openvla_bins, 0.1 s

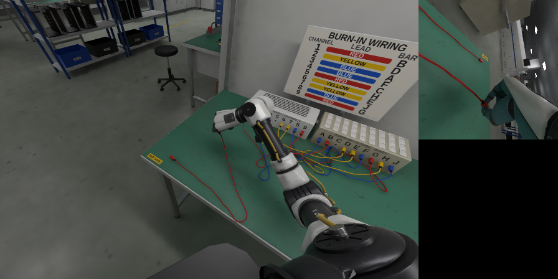R 43 -42 744, -18 18 97, -96 16 -21, 0, tips 15 37 123, 16 58 124, 7 45 63, -10 43 56, -22 42 51. Base. Head -25 44. Camera 1435, 2 -69 -73

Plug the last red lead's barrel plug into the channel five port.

146 124 132 127 139 135 0 128 128 128 128 128 128 128 128 128 128 128 128 128 128 128 128 128 128 128 128
